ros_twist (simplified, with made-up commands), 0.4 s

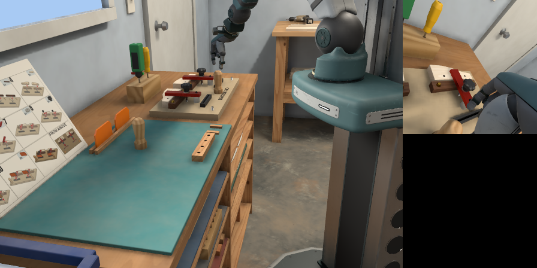R 210 -570 942, 7 -5 -100, 12 -99 6, 30, tips 15 15 124, 15 78 125, 6 43 75. Base. Camera 671 857 1284, -24 -89 -39, -96 27 -3

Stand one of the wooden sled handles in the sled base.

twist: {linear: {x: 0.000, y: -0.002, z: 0.001}, angular: {x: 0.13, y: 0.18, z: 0.18}}
gripper: {position: 0.030}
thumb: {thumb_x: 0.000, thumb_y: 0.000, thumb_z: 0.000}
index: {index_x: 0.000, index_y: 0.000, index_z: 0.000}
middle: {middle_x: 0.000, middle_y: 0.000, middle_z: 0.000}
cmd_vel: {linear: {x: 0.000, y: 0.000}, angular: {z: 0.000}}
